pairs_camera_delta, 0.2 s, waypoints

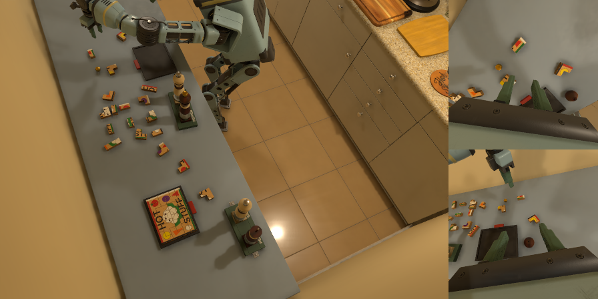R -370 -768 1724, -73 58 36, -48 -81 33, 65. L -625 -573 1703, -11 43 90, 52 -74 42, 36. Base. Camera 1514, 10 -43 -90

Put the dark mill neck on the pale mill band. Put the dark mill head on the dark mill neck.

R: position x=-1 y=+8 z=+16 | L: position x=-3 y=+17 z=+5 | base forward=+0 left=+0 turn_left=+0.0
